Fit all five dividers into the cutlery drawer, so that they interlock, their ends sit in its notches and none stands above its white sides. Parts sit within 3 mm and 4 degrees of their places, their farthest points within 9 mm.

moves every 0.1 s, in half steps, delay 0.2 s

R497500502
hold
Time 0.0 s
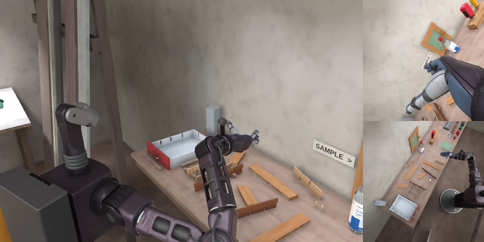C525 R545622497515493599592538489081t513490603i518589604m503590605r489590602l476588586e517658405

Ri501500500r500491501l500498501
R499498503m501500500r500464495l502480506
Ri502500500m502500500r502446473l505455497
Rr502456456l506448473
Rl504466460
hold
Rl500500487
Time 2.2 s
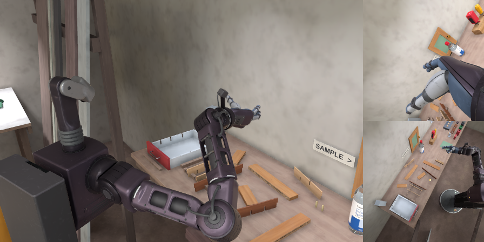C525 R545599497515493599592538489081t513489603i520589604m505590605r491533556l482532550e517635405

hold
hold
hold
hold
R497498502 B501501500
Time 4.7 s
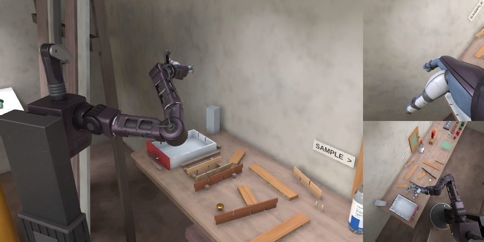C525 R494596616493494600592538509081t513489603i520589604m505590605r491533556l482532550e488632517

B511516506
B505508503
hold
hold
hold
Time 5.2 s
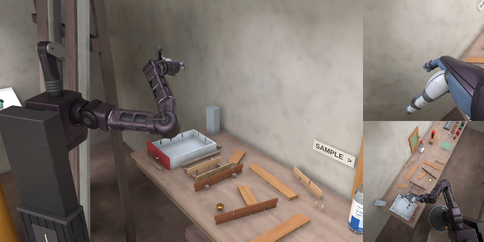C525 R486596629490494599592538511081t513489603i520589604m505590605r491533556l482532550e482633532

hold
hold
hold
hold
hold
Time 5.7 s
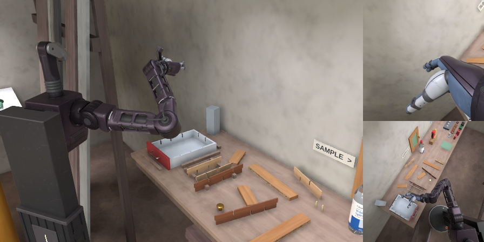C525 R487596629490493599592538511081t513489603i520589604m505590605r491533556l482532550e482632532

hold
R498500504499500498500
R500504504495500496500
R505510504492498493500
R510516506486496492500
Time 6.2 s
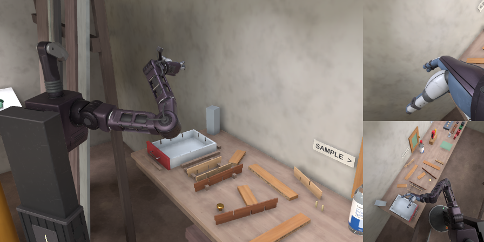C525 R487596629490494599592537511081t513489603i520589604m505590605r491533556l482532550e482632532

R516522507482496489500
R518528508479496484500
R520534507476494482500
R523538508472490479500
R526544508469488478500
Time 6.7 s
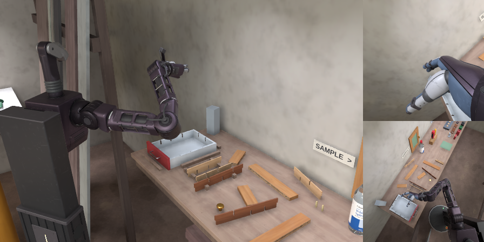C525 R491602630487509599595530510081t513489603i520589604m505590605r491533556l482532550e482633532

R529550506466486476500e501518506
R531558505463482475500
R532562503462478473500
R532566500461474472500
R532570496460470470500
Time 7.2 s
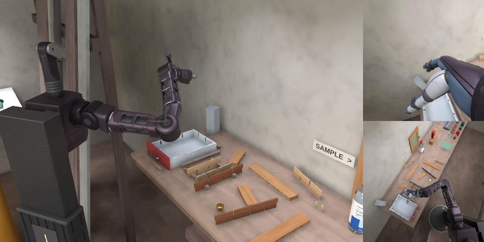C525 R498616631480540589598514516081t513489603i520589604m505590605r491533556l482532550e482636533

R530574492461466467500e499516507
R531580489461462467500e499524505
R532580487463458468500e499522505
R531584482463454468500e498514501
R528582477467452470500e497516499
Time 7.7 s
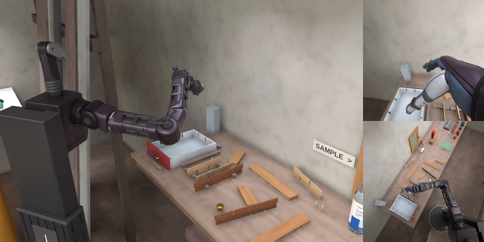C525 R507636628472573563591499541081t513489603i520589604m505590605r491533556l482532550e482639534

R526582473469450469500e498520504
R525584472473448469500e498520504
R524580470476446470500
R525580467479446471500
R524578466483444470500
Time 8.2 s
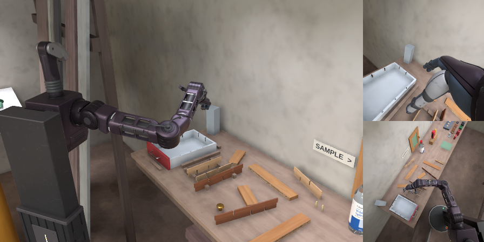C525 R514658620474592528564494577081t513489603i520589604m505590605r491533556l482532550e481643535

R522576467487446473500e497516502
R521574465490446474500e497510499
R521568465492448474500e496512500
R520564466496450472500e497516502
R516560468499452473500e499512503
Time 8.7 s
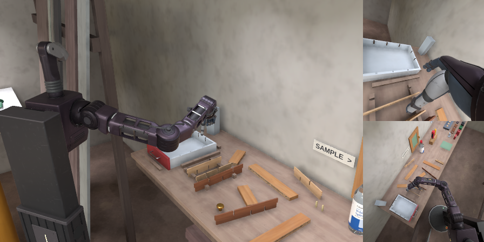C525 R521678611489599507521495598081t513489603i520589604m505590605r491533556l482532550e481647535

R514558469500454475500e498510501
R513554470501458477500e498510501
R511550471502460478500e498514504
R510544473502464480500e498512504
R509538476503468482500e497510502
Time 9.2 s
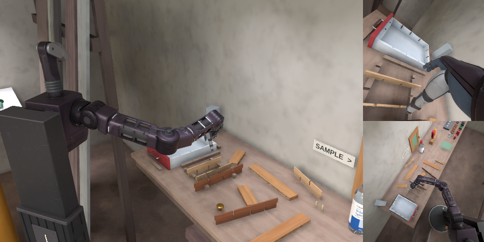C525 R526693602508600506480496598081t513489603i520589604m505590605r491533556l482532550e480650535

R509534479503472482500e499508503
R507530480503474485500e499504503
R504526484504478486500
R504520486502484487500
R501516490501488490500
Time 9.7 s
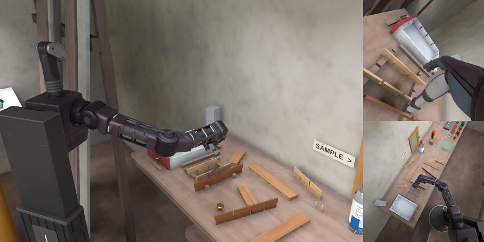C525 R529702597520597512455498589081t513489603i520589604m505590605r491533556l482532550e479652535

R501508493501490493500
R500504496
hold
hold
hold
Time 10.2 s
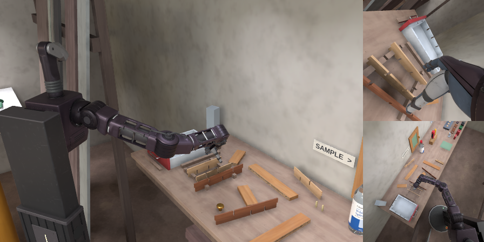C525 R531705595525596515447500585081t513489603i520589604m505590605r491533556l482532550e479654535

hold
hold
R494498501
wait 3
R497502499t500509501i500488501m500491500
R497508499t500512501i500485501m500488500
R496512500t500513501i500487500m500488500
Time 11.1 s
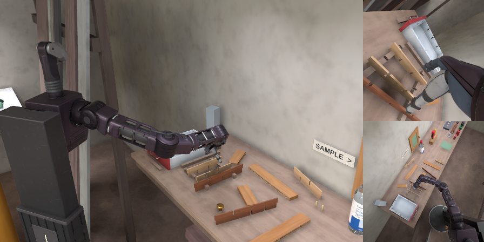C525 R530705595525596515447500585081t513490603i520589604m505589605r491533556l482532550e479654535

R497512502t500512500i500489500m500488500
R498510501t500512500i500488500m500488500
R498510501t500513500i500488500m500488500
R497510499t500512500i500488500m500488500
R497512499t500510500i500489500m500488500
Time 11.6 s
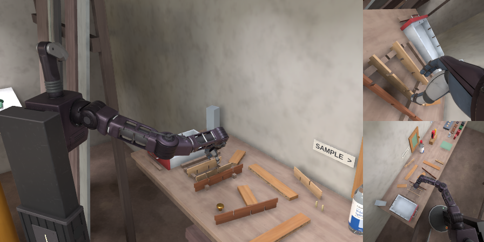C525 R530708595524596515447500585047t513509605i520566605m505570605r491533556l482532550e478656536

R497512499t500510500i500495500m500489500
R497512502t500503500i500496500m500495500
R497510502t500504500m500497500
R498510501t500503499i500497499m500498499
R497510499t501514496i499492498m500493497r500500498l501501498
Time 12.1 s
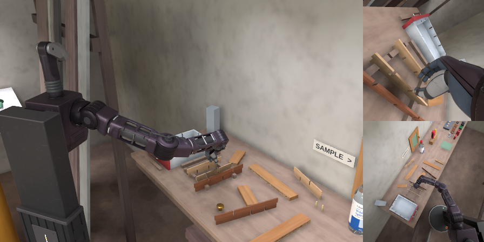C525 R530712595525596515447500585021t513522605i520555606m505555605r491533556l482532550e478657537

R496510500t500504499i500497499m500497499r500501499l500500499
R496506500t501510497i499495499m500495498r500501498l500500498
Rt499494502i501504501m500503502r500500501l500500501
Rr500500501
hold
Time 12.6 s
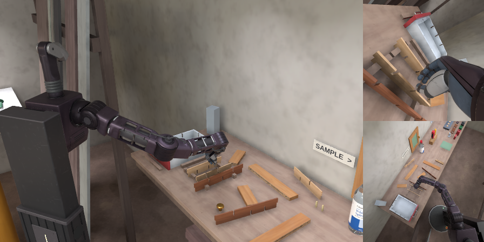C525 R530714595525596515447500585005t513532602i519549604m505549603r491534554l482533549e477659538

Rt500497501
R498508501m500501500
R499524503
R499540503
R501548502502498499500
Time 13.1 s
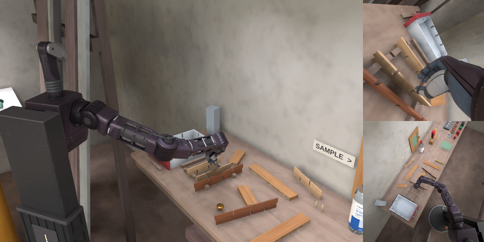C525 R530715595525596515447500585016t512525605i520553605m505553605r491534556l482533550e477659538

R498546501
R498538501
R496524500
R496510500
R497502499
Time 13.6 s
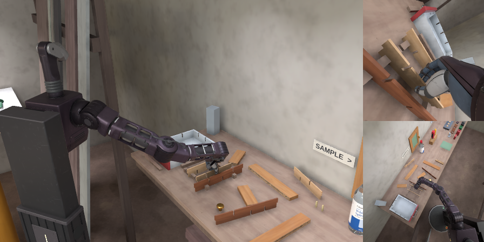C525 R531726595524596516446499584016t512525605i520553605m505554605r491534556l482533550e476665545

hold
hold
Rt500506500i500496500m500495500
hold
Rt500506500i500495500m500495500
Rt500506500i500495500m500494500
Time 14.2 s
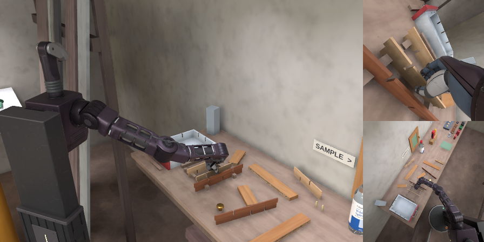C525 R531727595525596516446499584015t513526605i520552605m505553605r491534556l482533550e476665546

Rt500505500i500495500m500495500
Rt500503500i500495500m500494500
Rt501507497i499498499m500497498
Rt502518493i498494497m499493496r500500498l500500498
Rt503527487i497490495m499490493
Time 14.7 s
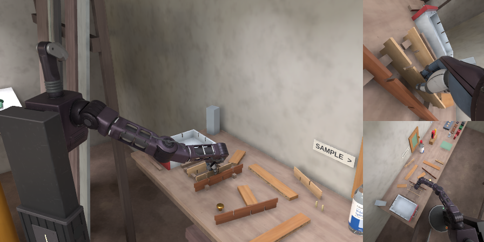C525 R531727595525596516446499584003t512531606i521546606m505546606r491534556l482533550e476665546

Rt503528486i497488494m499488492r500500497l501500498
R496498500i497487494m499487492l501501498
Rt503526487r500500498
Ri497488495m497487493r500500498l500500498
Rr500500498l500500498
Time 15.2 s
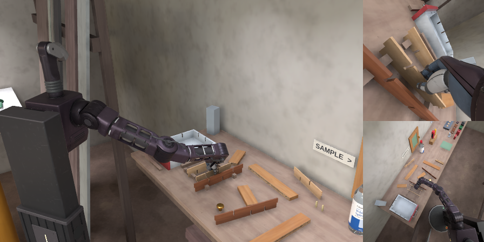C525 R530727595525596516446500584000t513534604i520546605m507546605r492534553l482533548e476665546

hold
Rr500500498l500501498
hold
hold
Rt504526487r500498500l500500499
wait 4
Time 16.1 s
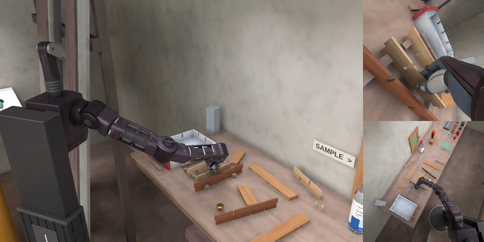C525 R530727595525596516446500584000t513534604i520546605m506546605r492532550l482534543e476665546

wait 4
R497476499
R497452499e509474472
R497432499
R496432500
R497438502
R497450502
